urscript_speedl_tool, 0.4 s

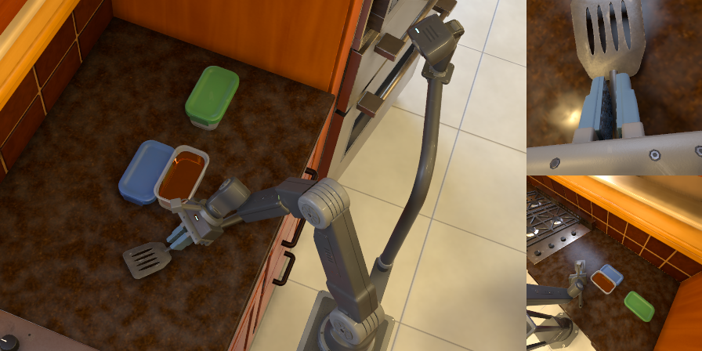R -65 1618 802, -67 64 -38, -49 0 87, 9. Camera 2590, 7 85 52, 100 -8 0

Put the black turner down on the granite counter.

speedl(in_tool([-0.007, 0.001, 0.009, 0.00, 0.00, 0.00]), a=5)
rq_move(172)
